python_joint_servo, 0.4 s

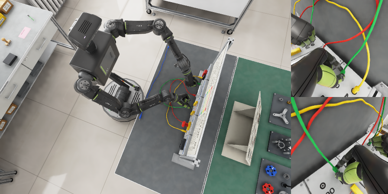R joints 54 7 -50 66 20 -52 -75, 706 -40 70, 87 -31 -37, 9 86 -50, 1, tips 9 34 125, 17 54 126, 7 45 64, -10 43 57, -22 41 52. L joints 89 26 -110 66 79 -30 -64, 705 152 76, 75 31 -58, -3 90 43, 0, tips 13 -36 124, 16 -57 125, 7 -45 62, -10 -43 56, -22 -42 51. Torso joints 439. Base. Camera 605 -412 1290, -17 26 -95, 93 36 -7
right.servo_j([0.935, 0.125, -0.874, 1.158, 0.354, -0.900, -1.313])
right.gripper.move(0.001)
right.move_thumb(0.009, 0.034, 0.125)
right.move_index(0.017, 0.054, 0.126)
right.move_middle(0.007, 0.045, 0.064)
right.move_ring(-0.010, 0.043, 0.057)
right.move_little(-0.022, 0.041, 0.052)
left.servo_j([1.559, 0.455, -1.912, 1.155, 1.382, -0.529, -1.112])
left.gripper.move(0.000)
left.move_thumb(0.013, -0.036, 0.124)
left.move_index(0.016, -0.057, 0.125)
left.move_middle(0.007, -0.045, 0.062)
left.move_ring(-0.010, -0.043, 0.056)
left.move_little(-0.022, -0.042, 0.051)
torso.move(0.439)
base.move(0.000, 0.000, 0.000)

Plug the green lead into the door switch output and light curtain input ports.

right.servo_j([0.944, 0.119, -0.874, 1.139, 0.361, -0.893, -1.320])
right.gripper.move(0.000)
right.move_thumb(0.014, 0.045, 0.122)
right.move_index(0.018, 0.044, 0.123)
right.move_middle(0.007, 0.045, 0.063)
right.move_little(-0.021, 0.041, 0.052)
left.servo_j([1.559, 0.454, -1.911, 1.154, 1.382, -0.529, -1.112])
left.move_thumb(0.016, -0.048, 0.120)
left.move_index(0.017, -0.046, 0.121)
left.move_ring(-0.010, -0.043, 0.055)
left.move_little(-0.022, -0.042, 0.052)
